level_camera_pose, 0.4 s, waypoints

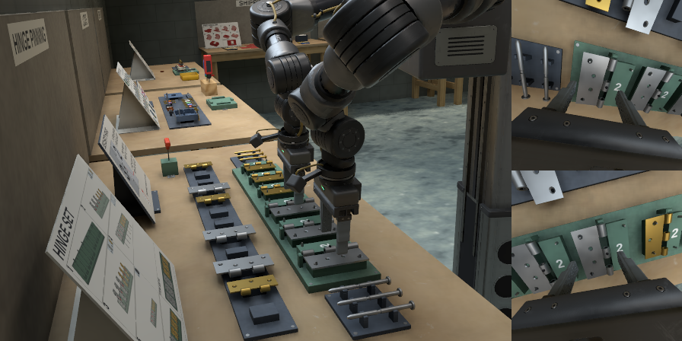R 63 440 1174, -3 99 12, -23 -12 97, 73. L 123 440 918, -3 99 11, -23 -11 97, 73. Base. Camera 514, -2 31 95, 100 6 0
R516610544497599512477488597073 L531610480497599511477489597073 B500500500

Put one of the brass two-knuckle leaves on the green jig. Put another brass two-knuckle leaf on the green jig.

B500500445
